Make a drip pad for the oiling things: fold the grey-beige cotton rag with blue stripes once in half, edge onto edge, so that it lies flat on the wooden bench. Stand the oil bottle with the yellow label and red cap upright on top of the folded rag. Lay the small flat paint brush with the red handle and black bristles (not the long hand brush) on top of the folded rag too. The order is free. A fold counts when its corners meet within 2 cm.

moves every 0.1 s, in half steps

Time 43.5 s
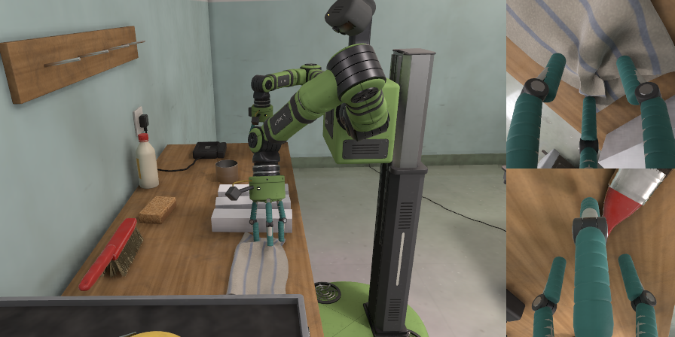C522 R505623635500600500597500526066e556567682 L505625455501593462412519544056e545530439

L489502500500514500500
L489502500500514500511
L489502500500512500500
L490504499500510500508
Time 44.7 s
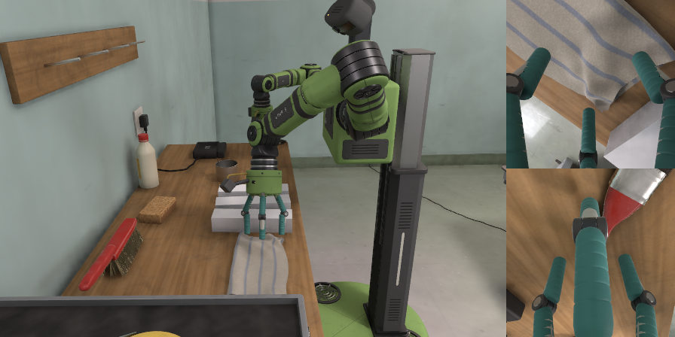C522 R505623634500600500597500526066e556567682 L502620455497593462418519553080e547528439

L502450501
hold
L501490498
hold
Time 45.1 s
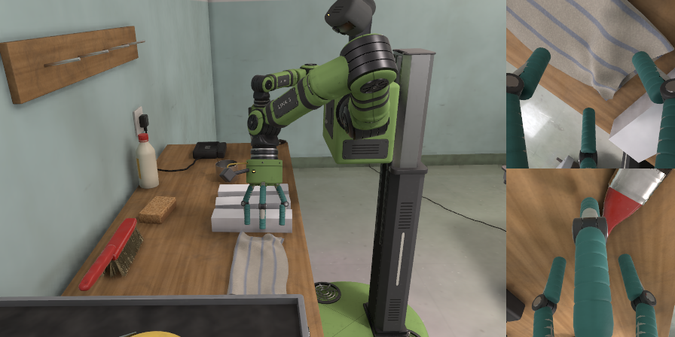C522 R505623635500600500597500526066e556567682 L502615455497593462418519553080e551526440

hold
L500500500
R503504503 L500496487503500503492
R507512509 L502492465506502506500
R509518512500498500500 L502488439509504510484
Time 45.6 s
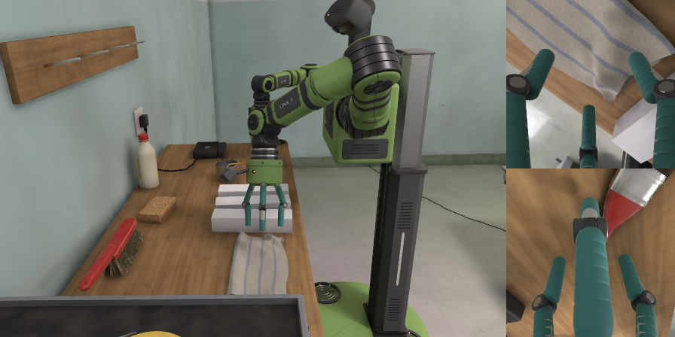C522 R505624635500600500597500526066e557567682 L502614453496593464417517554072e554527438

R509522510 L506486422512506513500
R506518506500496500480 L506488411512506515489e599510490
R506512502 L507494407512506515500e591502500
R504504499500498500461 L506500405511504517491e579500504
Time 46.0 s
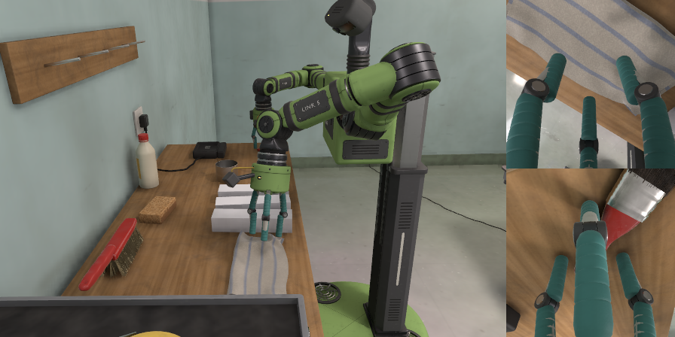C522 R506627636500600500596500527051e559568682 L503613440487595471418507557052e570529435

R506500496 L506506405513504517500e566504504
R505500493500500500471 L506512405513506517500
L505520406514506515500
L505524413512506515500
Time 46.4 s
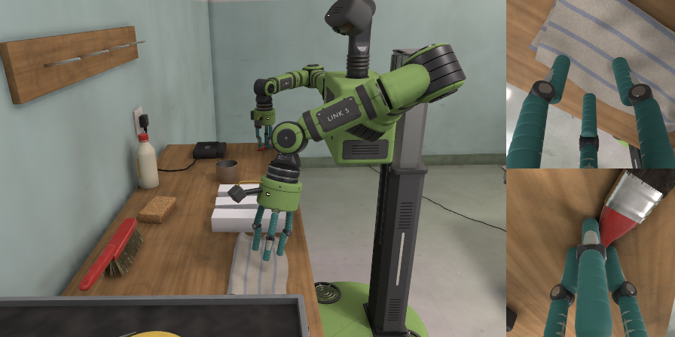C522 R507627636500600500596500528028e559568682 L503614424478595479420495560045e580531436

L505526424510504514500
R500492500 L504524434508504513500
R500480500 L503522444507504511500
R499458502 L502516458506502508500
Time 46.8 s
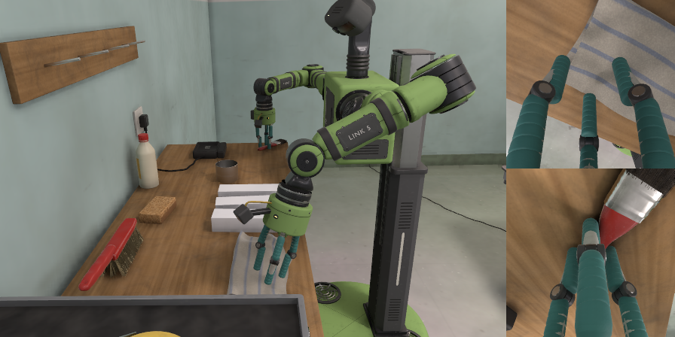C522 R507626636500600500596500528028e559568682 L504618412470594485422485561045e583535434

R500436500 L502510475
R500434500
R500454500
hold
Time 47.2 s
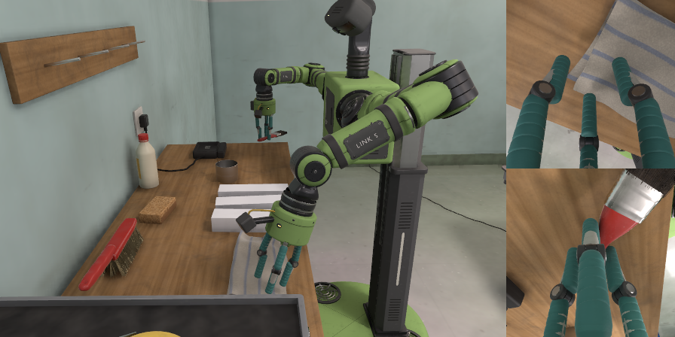C522 R507616636499600500596501528028e559566682 L504620409468594487423483561045e584537433

hold
hold
hold
L501512498
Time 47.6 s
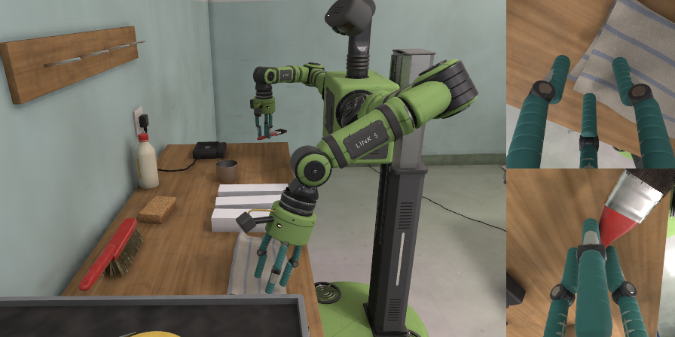C522 R507616636500600500596500528028e559566682 L504620409468594487423483561045e584537433

L503524497
L503530497
L501526496
L499516496
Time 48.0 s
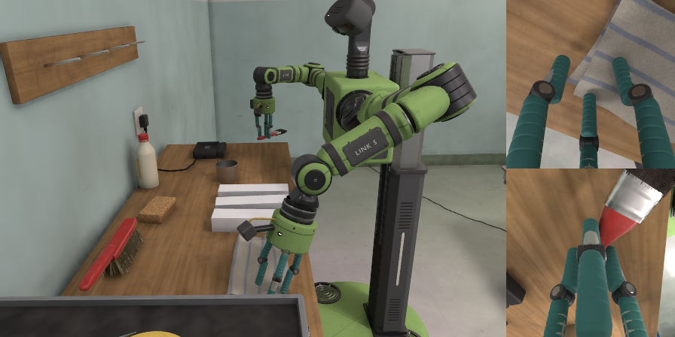C522 R507616636500600500596500528028e559566682 L505624409468594487423483561045e583538432

L498508493
L497502490
L495502490
L493502489
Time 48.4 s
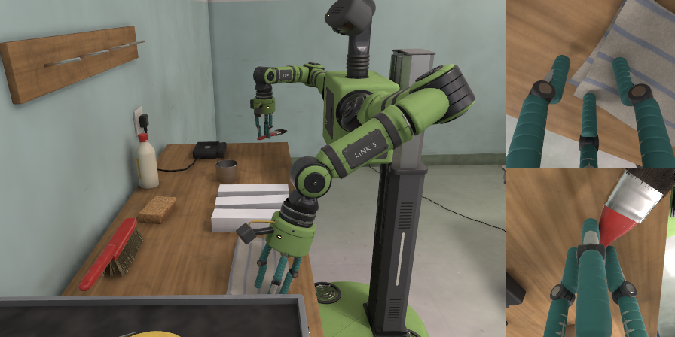C522 R507616636500600500596500528028e559566682 L504624408468594487423483561045e582539432

L493500489
L496494492
L498484495
L499462497
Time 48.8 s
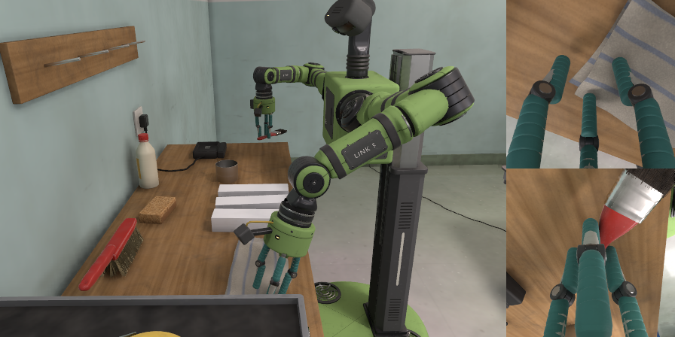C522 R507616636500600500596500528028e559566682 L503623406469594487423483561045e582540432

L500444500
L500450500
hold
hold
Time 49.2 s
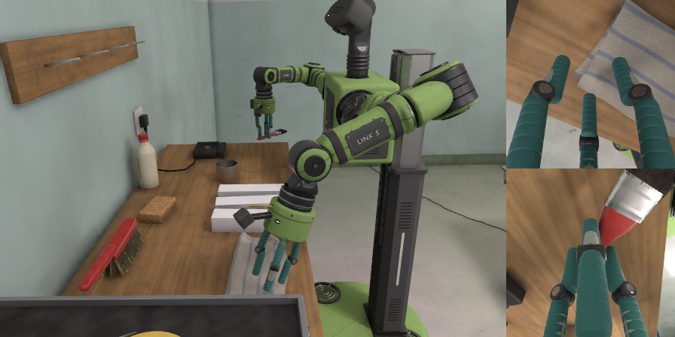C522 R507616636500600500596500528028e559566682 L503616406468594486423483561045e584538433

hold
L500500500
hold
hold
Le511524493
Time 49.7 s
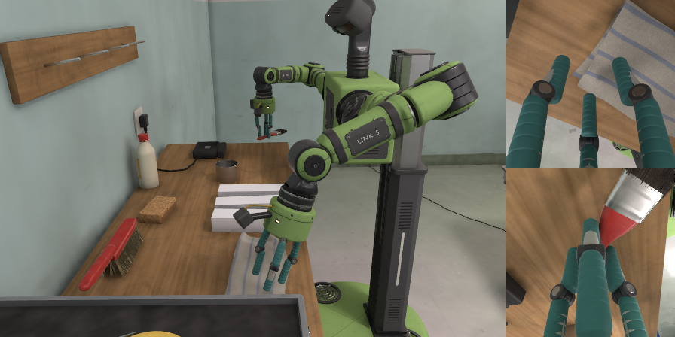C522 R507616636500600500596500528028e559566682 L503616406468594487423483561045e584538433

Le517542487
R500498500 Le520556484
Le518558485
Le515554488
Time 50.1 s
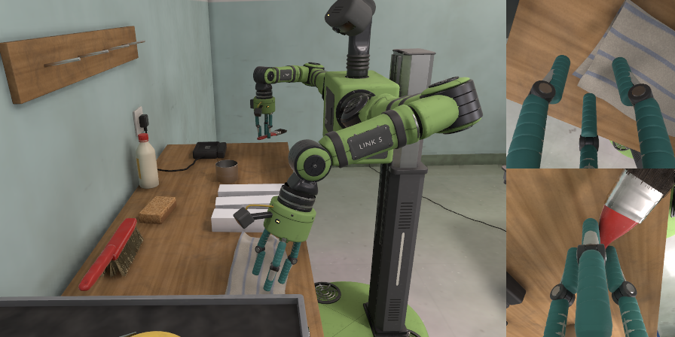C522 R507616636500600500596500528028e559566682 L503616406468594487423483561045e587545431

Le510554489
Le508552490
Le510558491
Le509556493
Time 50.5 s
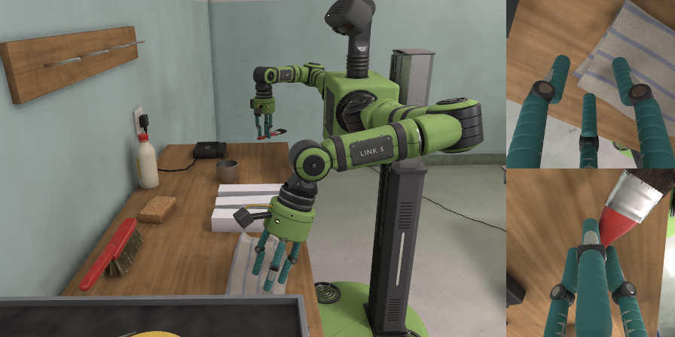C522 R507616636500600500596500528028e559566682 L503616406468594487423483561045e589554429

Le506554494
Le504552495
Le499548496
Le499548496
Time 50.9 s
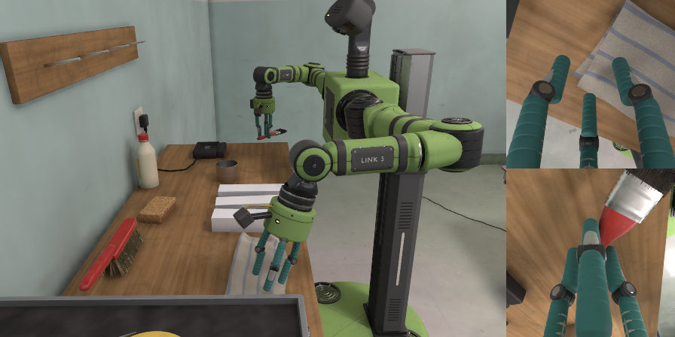C522 R507616636500600500596500528028e559566682 L503616406468594487423483561045e590562428

Le497546497
Re500498500 Le495546496
Le492548499
Le494546500
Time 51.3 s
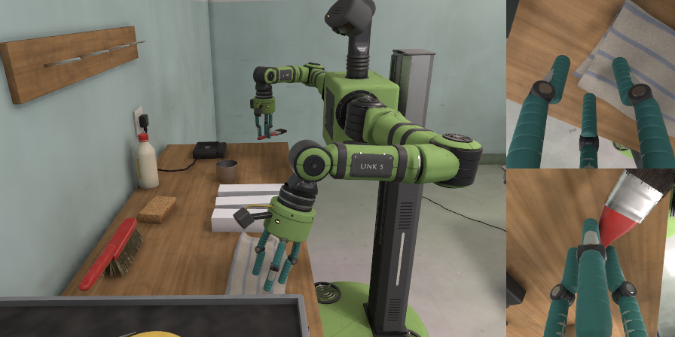C522 R507616636500600500596500528028e559566682 L503616406468594487423483561045e590570428

Le491546501
Le487548502
R500500500 Le490546503
Le486546504
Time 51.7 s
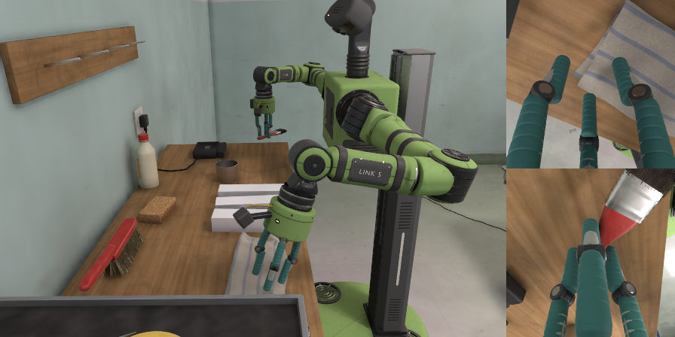C522 R507616636500600500596500528028e559566682 L503616406468594487423483561045e588578428

Le483550505
L500500500
Le490526503
hold
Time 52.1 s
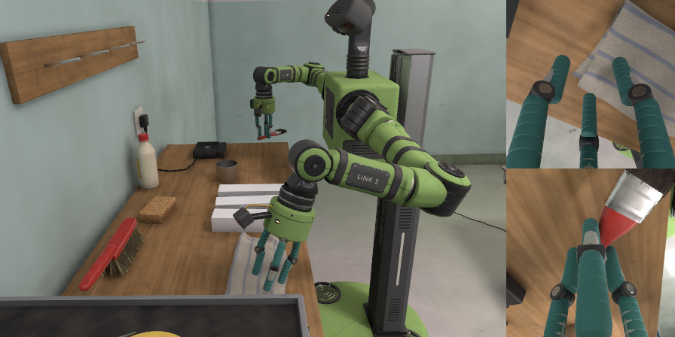C522 R507616636500600500596500528028e559566682 L503616406468594487423483561045e586584429

hold
hold
hold
R497482467500496500500
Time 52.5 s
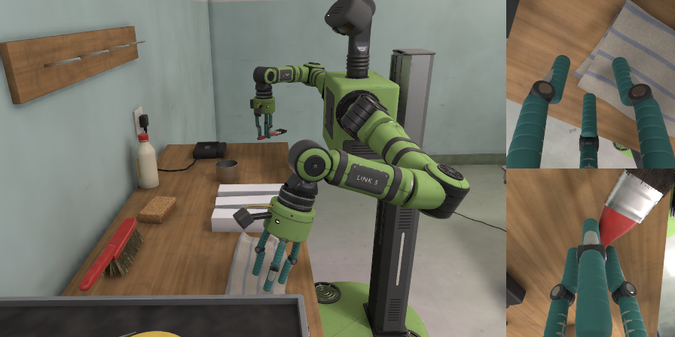C522 R507616636500600500596500528028e559566682 L503616406468594487423483561045e586585429

R497468431500492500500e436478484
R493468392500484500500e401468474
R492480370501480498500
R492492359501476498500
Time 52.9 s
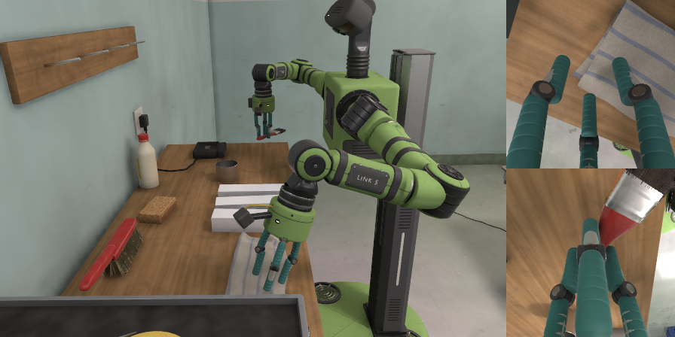C522 R505611619500600501593500536028e545562679 L503616406468594486423483561045e586585429

R493498356500474500500
R494500354498474499500
R494502352498474499500e369474397 L499496504
R493502351498474499500e378476383 L495480521500502500500
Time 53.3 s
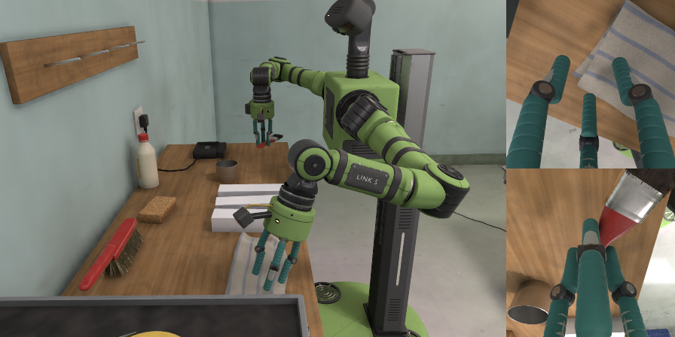C522 R504611595500600501587499549028e522557665 L503616407468594486423483561045e586585429

R493504351497474501500e390476371 L490462547501502498500
R493506351497474501500 L484442577501508496500
R491510355497476501500 L482434600501512492500
R492528366498478499500 L483436617501516490500e452468485
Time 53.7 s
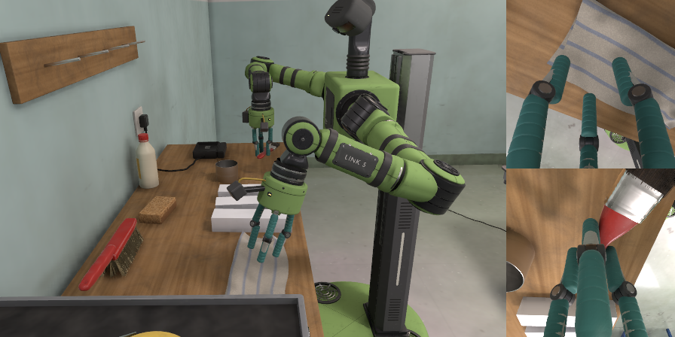C522 R503612571500600501579499561028e505554643 L501606419470595488425485565045e583582428

R492546383498480499500 L485448628501516490504e450466487
R495562416 L487464635501516490500e447464488
R497564448497492501500 L491478641501516490507e446460490
R498560474 L497490643502516488500
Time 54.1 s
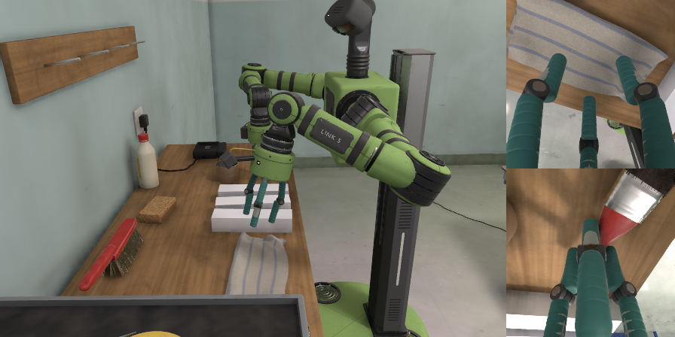C522 R502621557501600501575499567028e497558627 L499601441474596490431488571052e574576426

R497548490497498501510 L498496645502518488503
R497532497 L499500644502518488500
R498514499 L498502645504518489500
R498494499 L498502645504518489500
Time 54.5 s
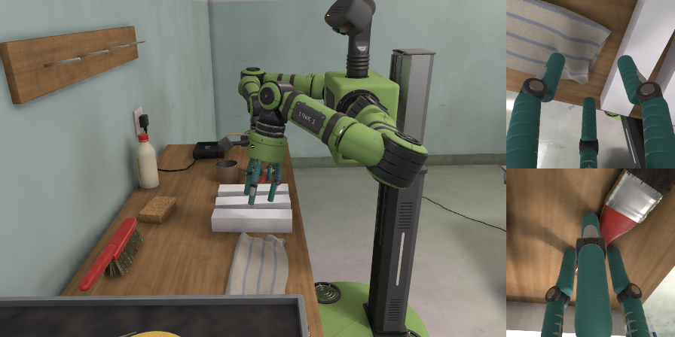C522 R502626556500600500574500567038e497562626 L498600464479598493437492577055e563567425

R499476502 L500502646504518489505
R500452506 L500502646504518489500e391416534
R499434515500502500506 L500502646503516491503e387416545
R498418537500506500500 L499502644503516491500
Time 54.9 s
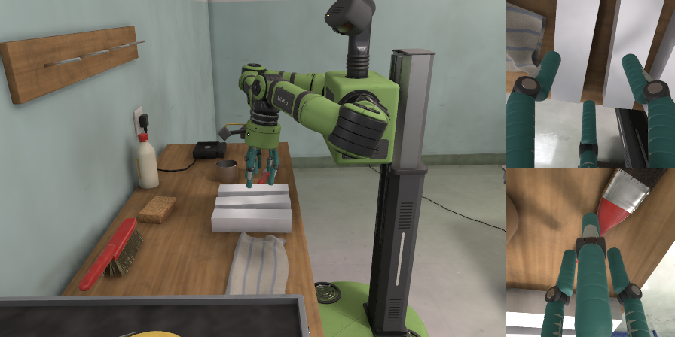C522 R502619558500600500575500567042e497559627 L498600488485599495445495583062e545554430

R497412563500512500520 L501504644503516491500
R494420589500516500500 L502506645504518489500
R494432608500520500519 L506508648502518488503e384438602
R493444618500520500500 L508512647504518489500e393446613
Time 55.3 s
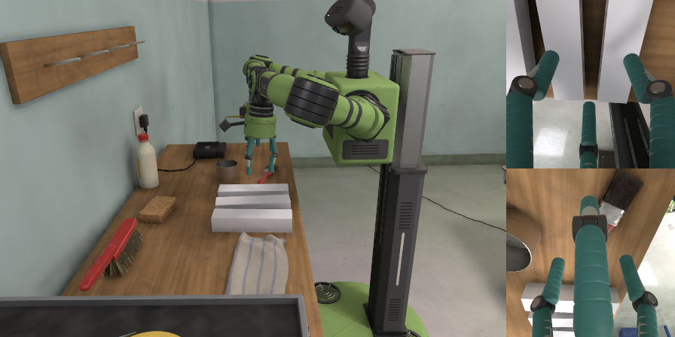C522 R501606572500600499580501560073e503553640 L498601511490599497453498588065e526543443

R493450623500520500519 L508514647503516491500
R493454623503520499500 L509516645503516491500
R493454623503522499519 L511516646504516489500
R493454625503522499500e588498588 L511522644504518489500e425492635
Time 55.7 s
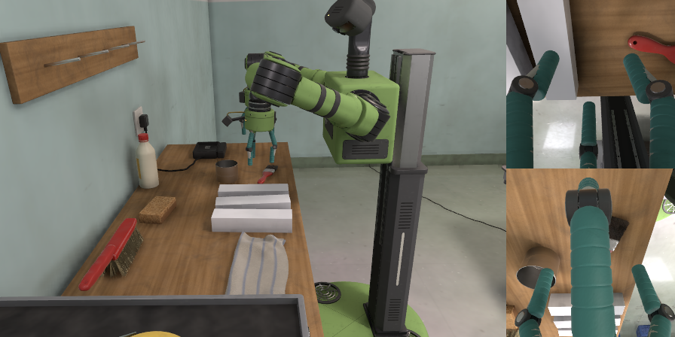C522 R500598592500600500587500550101e515552657 L500603534496600498461500592065e510536463

R494454625501522498500 L511534639504516489500e436502634
R494454625500520500500 L510558624503512492500
R494456625500520500500 L507582602504508495500
R492458620502520501500 L503594569503504499500
